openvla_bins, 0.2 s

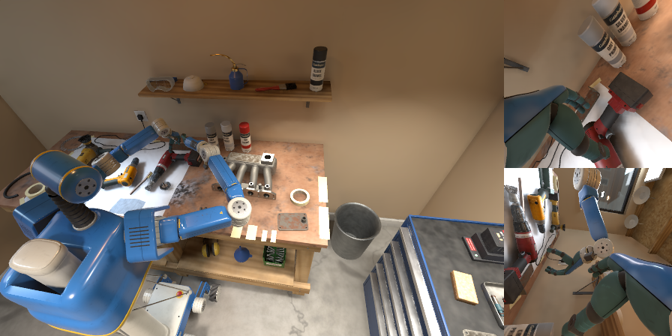R -307 -144 1305, -6 -28 96, -92 -35 -16, 96, tips 16 -12 123, 21 106 124, 4 107 126. L -470 -128 1477, -17 74 65, -23 61 -76, 78, tips 15 0 124, 21 -94 125, 4 -93 125. Base. Camera 1064, -7 -71 -70

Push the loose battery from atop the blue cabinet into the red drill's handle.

128 128 128 128 128 128 255 128 128 128 128 128 128 128 128 128 126 127 125 128 128 128 206 128 128 128 128 128 128 128 128 128 128 128 128
